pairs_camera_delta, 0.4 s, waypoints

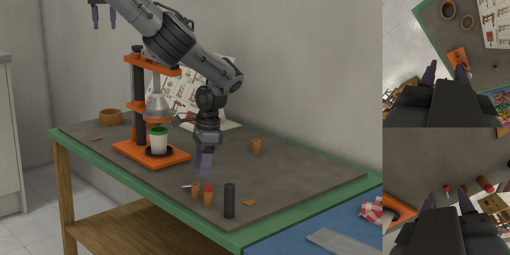R 28 116 1556, -12 94 30, 23 32 -92, 54. L -289 -342 1847, 1 94 33, 100 -1 0, 47. Base. Camera 1467, -1 -94 -33

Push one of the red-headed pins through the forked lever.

R: position x=+4 y=+0 z=+3 rotation rx=+0.0 ry=-0.1 rz=-0.2 | L: position x=+0 y=+0 z=+0 rotation rx=+0.0 ry=+0.1 rz=+0.0 | base forward=+0 left=+0 turn_left=+0.0
